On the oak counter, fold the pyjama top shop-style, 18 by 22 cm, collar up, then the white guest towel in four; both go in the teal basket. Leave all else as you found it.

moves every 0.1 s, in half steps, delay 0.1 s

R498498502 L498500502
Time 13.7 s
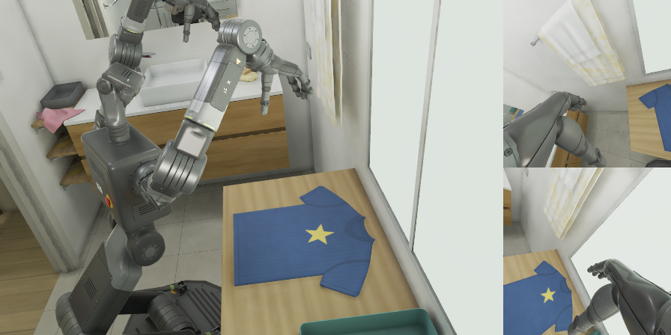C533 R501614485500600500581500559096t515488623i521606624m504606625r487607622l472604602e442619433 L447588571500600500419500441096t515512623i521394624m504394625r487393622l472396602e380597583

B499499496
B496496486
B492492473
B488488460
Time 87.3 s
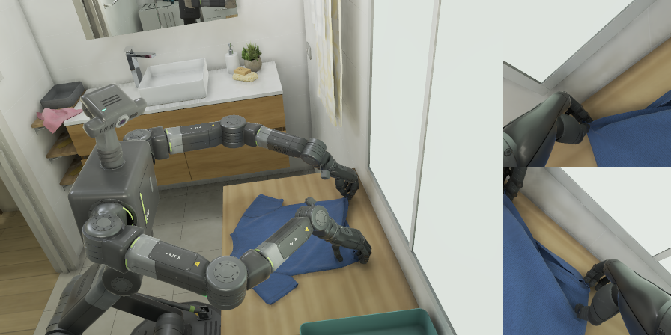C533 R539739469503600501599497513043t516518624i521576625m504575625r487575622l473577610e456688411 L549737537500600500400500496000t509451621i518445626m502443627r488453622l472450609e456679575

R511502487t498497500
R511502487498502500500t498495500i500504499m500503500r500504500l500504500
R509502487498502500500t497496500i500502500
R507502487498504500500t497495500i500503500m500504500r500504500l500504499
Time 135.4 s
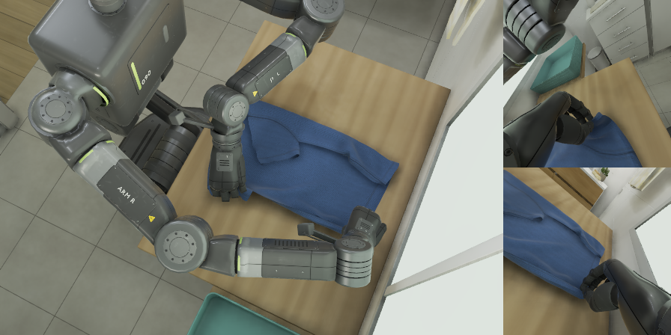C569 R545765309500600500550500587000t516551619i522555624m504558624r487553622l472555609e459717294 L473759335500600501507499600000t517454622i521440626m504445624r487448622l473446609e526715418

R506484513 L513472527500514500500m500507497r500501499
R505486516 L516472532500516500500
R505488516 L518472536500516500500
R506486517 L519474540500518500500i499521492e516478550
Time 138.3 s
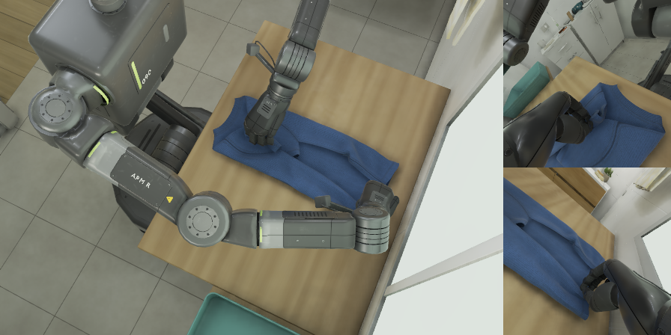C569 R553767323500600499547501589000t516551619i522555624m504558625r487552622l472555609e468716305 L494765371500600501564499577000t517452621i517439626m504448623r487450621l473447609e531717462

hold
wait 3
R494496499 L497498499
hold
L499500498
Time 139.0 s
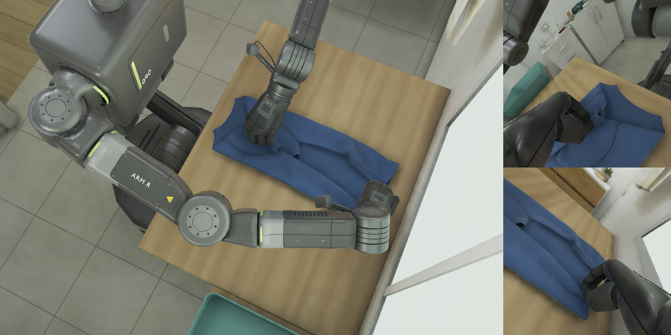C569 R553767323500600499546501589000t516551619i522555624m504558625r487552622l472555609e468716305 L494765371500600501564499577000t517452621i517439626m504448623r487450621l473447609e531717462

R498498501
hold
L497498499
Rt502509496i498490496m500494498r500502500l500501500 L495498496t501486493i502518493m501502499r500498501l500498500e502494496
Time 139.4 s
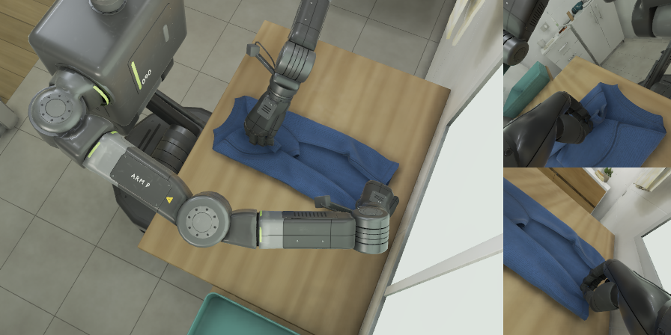C569 R553767323500600499547501589000t516551619i522555624m504558625r487552622l472555609e468716305 L494765371500600501564499577000t517452621i517439626m504448623r487450621l473447609e531717462

R498498501502500499500t500494502i498498499m500499500r500506500l500505500 L493500493t499501500i503510497m500497501r500494501l500495500
R498498504t499483505i499505501m500503501r500507499l499508500 L492502491498500501500t498515503i503500499m500491502r501493500l500493500
R499498506t499483505i499504501r500506500l500506500 L493502493t497513503i502503499m500494502r500494500l500494500
R499496506t500481504i500506501m500506501r500507500l500506500 L495500496t497518502i501495499m500490501r500492500l499491500
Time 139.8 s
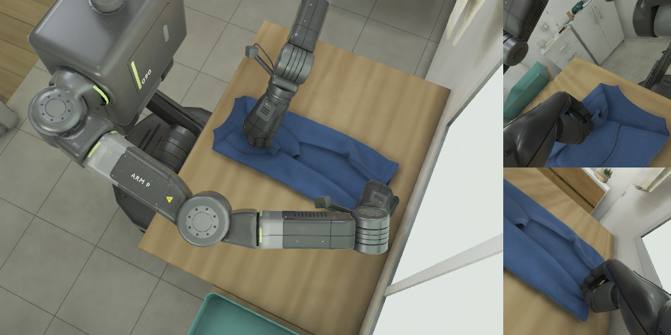C569 R553767323500600500547500589000t515545621i521557625m504558625r487557622l472560609e468717305 L493765369500600501564499577000t517456622i521441626m504444624r488445622l473443609e531717460

R502494506t500494501i500502500m500502500r500503500l501502500 L496500498t499506501i500498500m500497501r500496500l500496500
R502494506t500495500i500505500m500505500r500505500l500505500 L496500498t500507500i500493500m500493500r500492500l500492500
R500496507t500500499i500502500m500501500r500501500l500501500 Lt500501500i500497500m500498500r500496500l500497500
R500496507t500496500i500505500m500504500r500505500l500505500 L499498503t500504500i500494500m500495500r500494500l500494500
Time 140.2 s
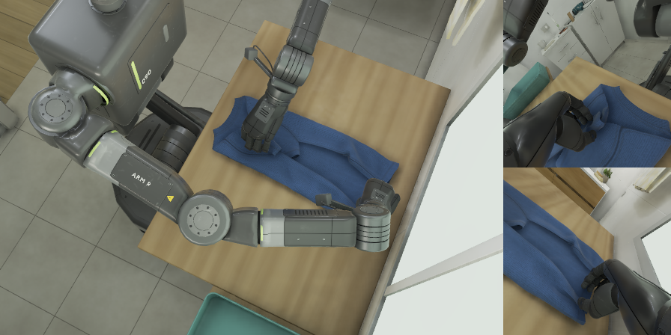C569 R554766324500600500547500589017t515530625i521562625m504563626r487563621l472565609e469716306 L492766369500600500564500577019t515470625i521437625m504436625r488437622l472435609e531717460

R501496509 L502498506
R502496511r500503500 L506498513
R502496511 L508498519
R503494512 L510498522
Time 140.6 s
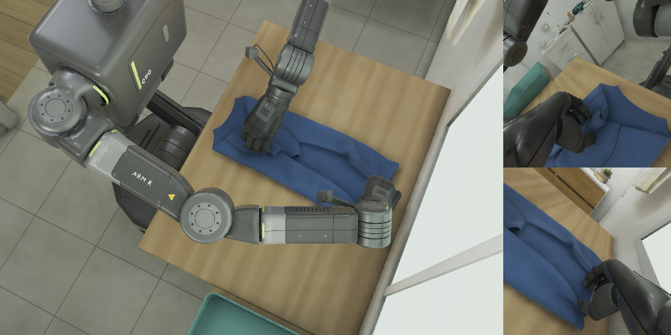C569 R554766326500600500546500589025t515527625i521567625m504567626r487568621l472570609e470716307 L493766370500600500564500577027t515474624i521432625m504432625r488431622l472429609e531717461

R503492512 L512498526
R502494511 L512498526
R501494509 L512498526
R500492507 L511498524
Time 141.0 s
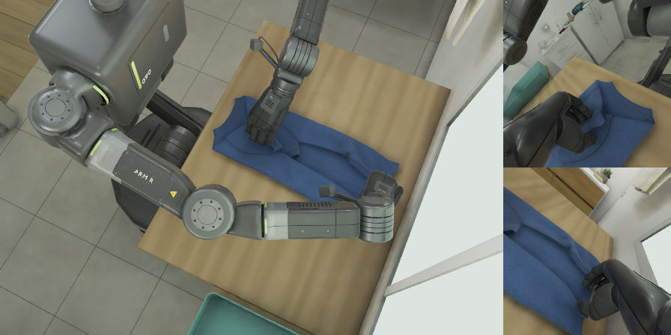C569 R556765328500600500547500588026t515526625i521567625m504567626r487568621l472570609e471716308 L496766375500600500564500577028t515474624i521431625m504431625r488431622l472429609e530717467

R499488506 L511496524
R498486504 L511496524
R497484502 L511494524500498500500
R496480501500502500500 L510494522
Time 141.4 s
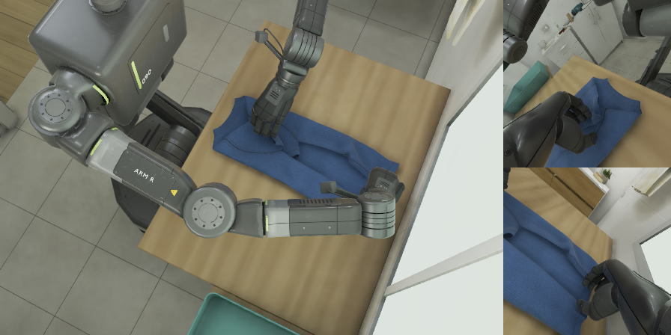C569 R556764330500600500546500589026t515526625i521567625m504567626r487568621l472570609e471715309 L499765380500600500564500577028t515474624i521431625m504431625r488431622l472429609e528716473

R496478501 L511492521500498500500
R497476502502504499500e497486488 L511492521500498500500
R495476503e496488486 L510490522500496500500
R493476500500504500500 L510488522502496499500e494484523
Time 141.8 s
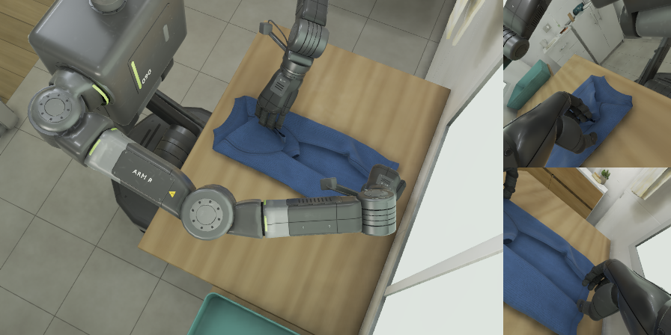C569 R556760330500600500548500588026t515526625i521567625m504567626r487568621l472570609e470713307 L501764385500600499563501578028t515474624i521431625m504431625r488431622l472429609e527715479

R490474499500506500500 L509486521502494499500
R484474494500508500500 L508480519500492500500
R475474488500510500500 L508474519500490500500
R468472480500514500500 L506466517500488500500
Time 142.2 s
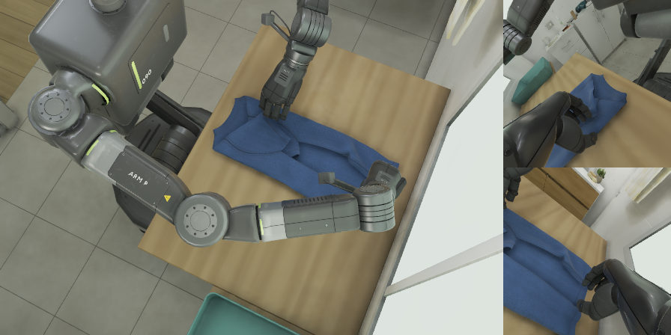C569 R554755330500600500552500586026t515526625i521567625m504567626r487568621l472570609e468712302 L504761389500600500559500580028t515474624i521431625m504431625r488431622l472429609e525712484

R463470476500516500500 L505462516500486500500
R459470474500518500500 L505458516500484500500
R459470474502518499500 L505458516500484500500
R472480482502512499500 L502472511500490500500
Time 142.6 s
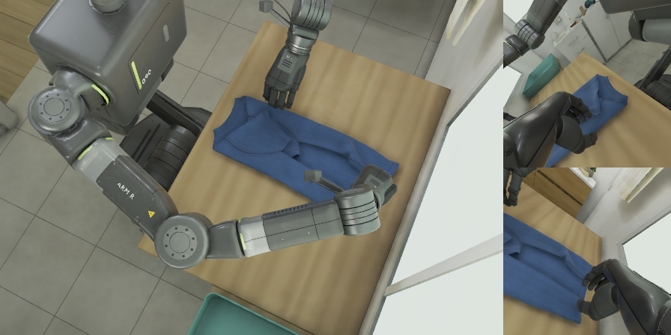C569 R547749325500600500561500579026t515526625i521567625m504567626r487568621l472570609e459711292 L506754393500600499551501586028t515474624i521431625m504431625r488431622l472429609e522708490

hold
hold
hold
hold
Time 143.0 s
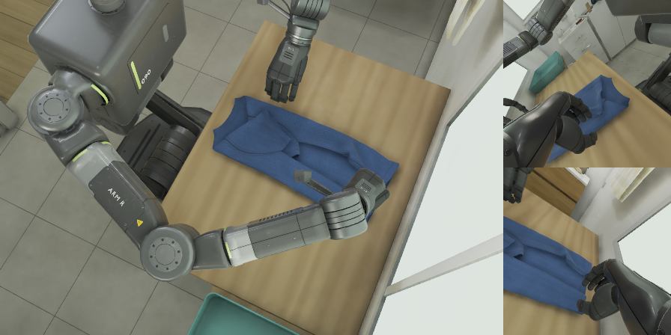C569 R544747323501600500565499576026t515526625i521567625m504567626r487568621l472570609e455711288 L506751394500600499547501588028t515474624i521431625m504431625r488431622l472429609e521707492

L497498499
L499498498 B499500500
L502498496 B497500500
L505498497 B496500500
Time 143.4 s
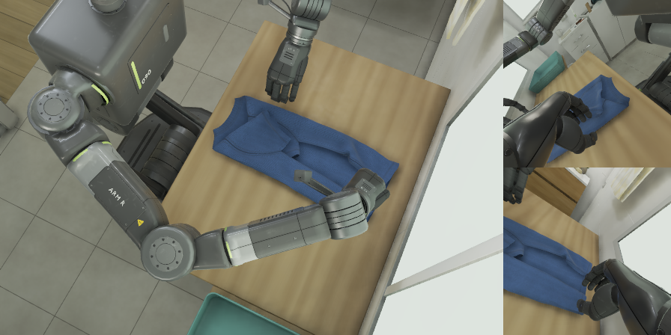C569 R544747323501600500565499576026t515526625i521567625m504567626r487568621l472570609e455711289 L506751394500600499547501588028t515474624i521431625m504431625r488431622l472429609e521707492

L507498496 B495500500
L508498495 B494500500
L511498491 B492501500
L513496491 B491501500
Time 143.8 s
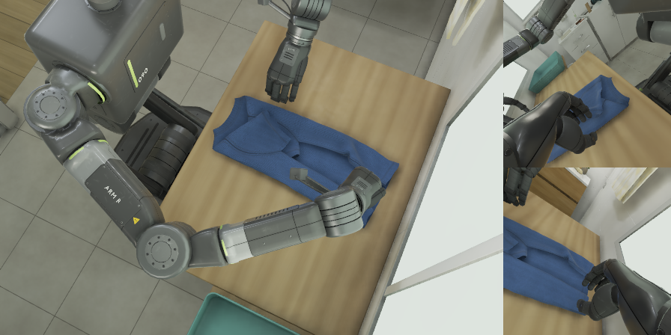C569 R542747325501600500565499576026t515526625i521567625m504567626r487568621l472570609e453711289 L506751394500600499547501588028t515474624i521431625m504431625r488431622l472429609e520707491

L515496490 B490501500
L517498489 B490500500
L520498487 B489500500
L522498486502498499500 B487500500
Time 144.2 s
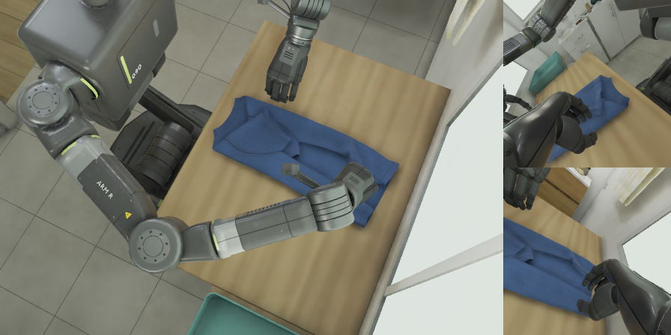C569 R538747327501600500565499576026t515526625i521567625m504567626r487568621l472570609e450711292 L506751394500600499547501588028t515474624i521431625m504431625r488431622l472429609e518708491

L522498486 B486501500
L520498487 B486501500
L525498486e509496485 B486501500
L526498485 B485501500
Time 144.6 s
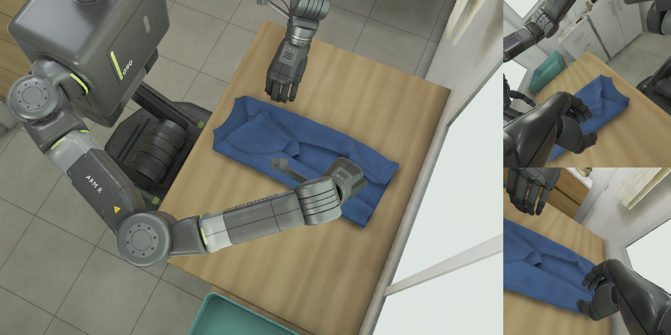C569 R533747330501600500565499576026t515526625i521567625m504567626r487568621l472570609e445711294 L506751394500600500547500589028t515474624i521431625m504431625r488431622l472429609e514708491

L527498483 B484501500
L527498483 B484500500
L528498484 B483500500
L528498484 B483501500
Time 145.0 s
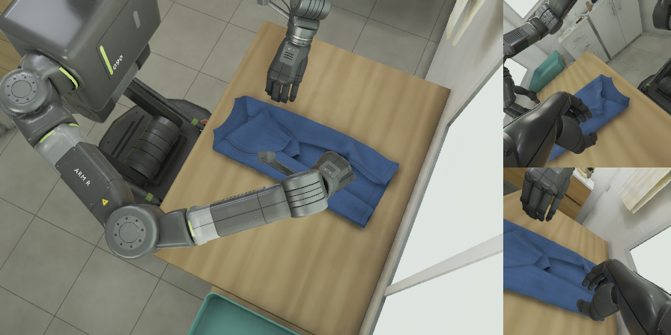C569 R527747333501600500565499576026t515526625i521567625m504567626r487568621l472570609e439711298 L506751394500600500547500588028t515474624i521431625m504431625r488431622l472429609e510708491

L527496483 B483501500
L528496484 B483501500
L530498483 B483501500
L527498483 B484501500
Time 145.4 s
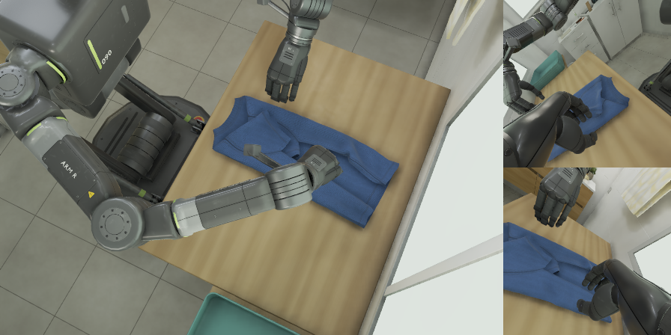C569 R520747337501600500565499576026t515526625i521567625m504567626r487568621l472570609e432711302 L506751395500600500547500588028t515474624i521431625m504431625r488431622l472429609e505708490

L527498483 B483500500
L527498483 B483500500
L526498485e507496478 B484501500
L525498486e506496480 B485501500
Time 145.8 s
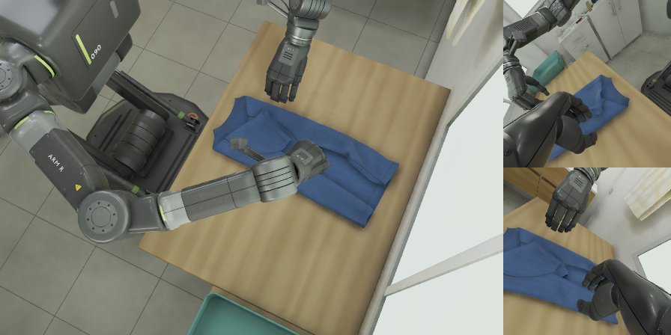C569 R514747340501600500565499576026t515526625i521567625m504567626r487568621l472570609e426711305 L506751394500600500547500589028t515474624i521431625m504431625r488431622l472429609e501709489

L525498486e506498480 B486501500
L522498486e505500478 B487501500
L520498487e506500480 B487501500
L520498490 B488500500
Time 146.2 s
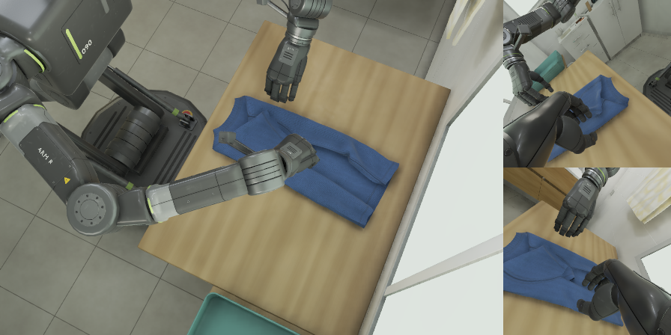C569 R509747343501600500565499576026t515526625i521567625m504567626r487568621l472570609e421711308 L506751395500600500547500589028t515474624i521431625m504431625r488431622l472429609e496708488

L517498489 B489500500
R497494499500500500500 L515496490 B490500500
L515498490 B491501500
R498498501 L512498492 B493501500
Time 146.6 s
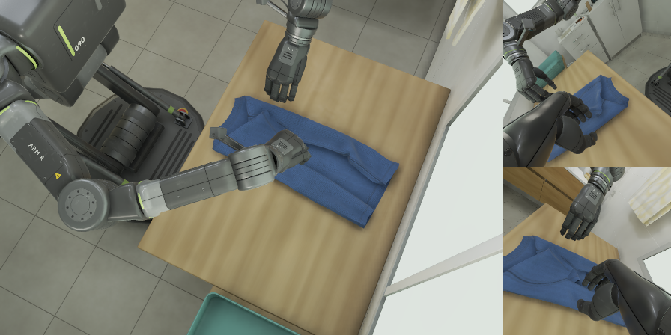C569 R505747346500600500565500576026t515526625i521567625m504567626r487568621l472570609e416711310 L506751395500600500547500588028t515474624i521431625m504431625r488431622l472429609e493708486

L510496493 B494500500
L508498495 B495500500
L504498495 B496500500
B497500500
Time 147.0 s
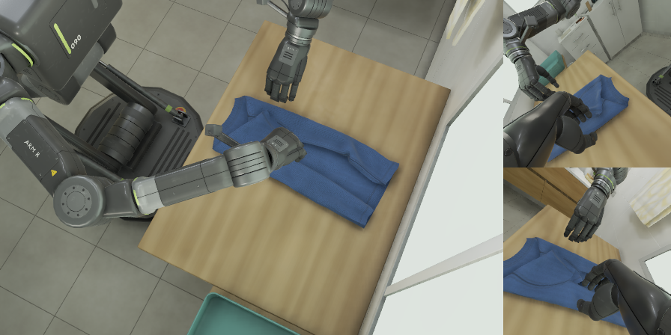C569 R503747347500600500565500576026t515526625i521567625m504567626r487568621l472570609e414711312 L506751394500600500547500588028t515474624i521431625m504431625r488431622l472429609e491709486

L500498500
hold
hold
hold
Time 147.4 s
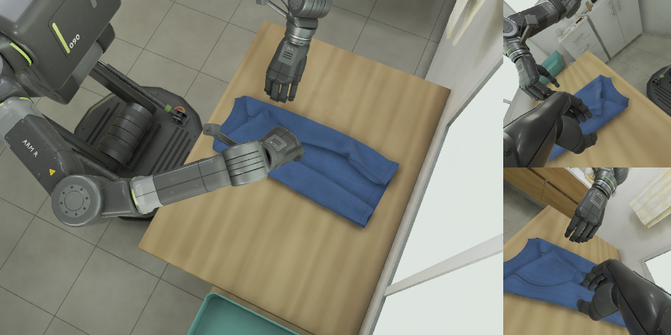C569 R502747347500600500565500576026t515526625i521567625m504567626r487568621l472570609e413711312 L506751395500600500547500589028t515474624i521431625m504431625r488431622l472429609e490709485

hold
R490494492500506500500t500499500i500501500m500501500r500501500l500501500 L492498495500498500500t500503500i500498500m500498500r500498500l500498500
R485492484501510502500t500498500i500502500m500502500 L488498489
R479492478503514501500r500501500l500501500 L482500483500496500500t501508500i500493500m500493500r500493500l500493500
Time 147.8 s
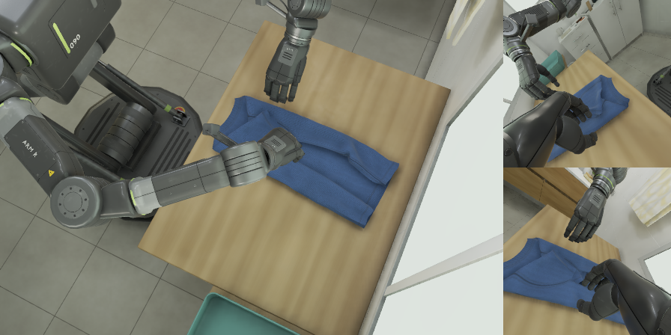C569 R501747346500600500567500574026t515526625i521568625m504567626r487568622l472570609e413711312 L505751394500600500546500589030t514476624i521430625m504430625r488430622l472428609e490709485

R475492476504518499500t500498500i500502500m500502500r500502500l500502500 L481502481t501502500i500498500m500498500r500498500l500498500
R469492475504520499500 L480504480500496500500t500506500i500494500m500494500r500494500l500494500
R465490472506522501500t500498500i500502500m500502500r500502500l500502500 L479506478500494500500t500502500i500499500m500498500r500498500l500498500
R459492474507524500500 L479508478t500507500i500493500m500493500r500493500l500493500
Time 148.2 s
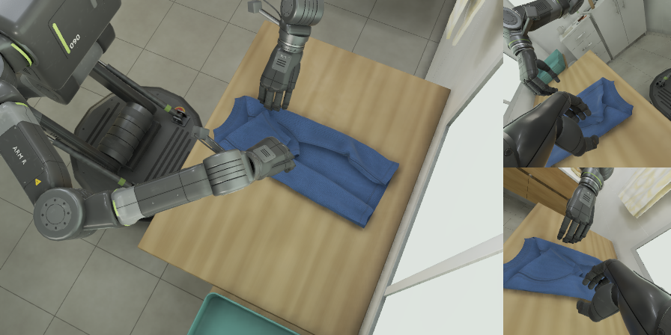C569 R496746341500600503576498565031t515524625i521570625m504570626r487570622l472572609e406711306 L501752390500600500543500590042t515481625i521425625m504425626r488425622l472422609e491709483

R456492473508526497500t500498500i500502500m500502500r500502500l500502500 L479508478499496498500t500502500i500499500m500499500r500498500l500499500
R453496476508526497500 L478510476t500506500i500494500m500494500r500494500l501495500
R450496475509528499500t500498500m500502500r500502500l500502500 L479512478500498500500t500502500i500498500m500499500r500498500l500498500
R446498476509528496500i500501500e428498470 L479514478t500507500i500493500m500493500r500493500l500493500
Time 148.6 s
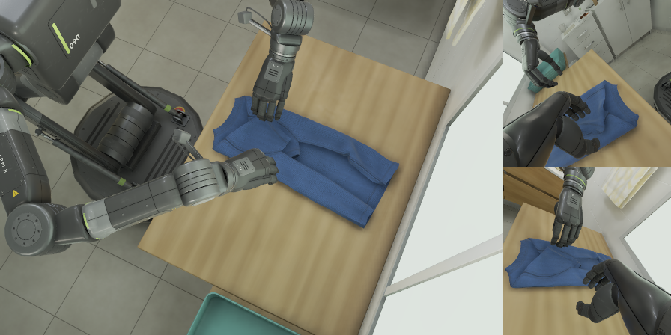C569 R487745336503600509587494549035t515522625i521572625m504572626r487573622l472574609e394712300 L497754385500600500541500591052t515486625i521420625m504420626r488419622l473417609e491710481

R443498478511530495500t500498500i500502500m500502500r500501500l500502500 L481514479500498500500t500502500i500499500m500499500r500499500l500498500
R439500483512530492500 L481518479t500506500i500494500m500494500r500494500l500495499
R436502487512528490500t500498500r500502500 L482520480t500502500i500498500m500498500r500498500l500499500
R436504489512526485500i500501500l500501500 L485522484t500507500i500493500m500493500r500493500l501496499e499506484
